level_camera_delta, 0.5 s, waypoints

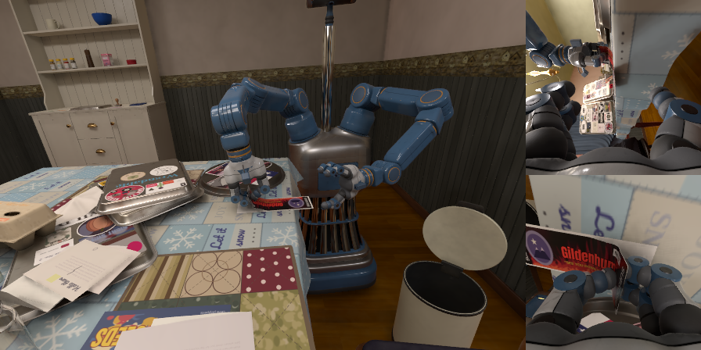R -47 306 597, 17 99 2, -98 17 -9, 0, tips 0 -7 105, 15 12 106, -15 9 109. L 172 326 667, -93 4 -36, 3 100 2, 89, tips 0 57 116, 15 -55 118, -15 -55 117. Camera 1092, -2 38 93, 100 6 0

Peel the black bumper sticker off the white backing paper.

R506498501500541504500t500507494i500495496m500492494 L509502504503502489501t500500500i500500500m500500500
